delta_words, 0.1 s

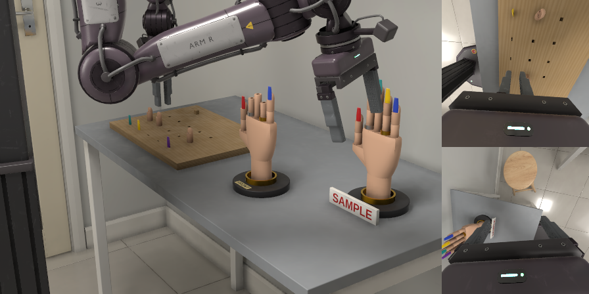R 213 321 1010, 24 97 -1, -65 16 -74, 110. L -165 467 1672, 0 100 0, 85 0 53, 18. Base. Camera 1346, -1 34 94, 100 2 0

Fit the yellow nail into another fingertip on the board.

R right 0 tipaway 0 L left 32 down 24 away 39 tipaway 0 B500500500
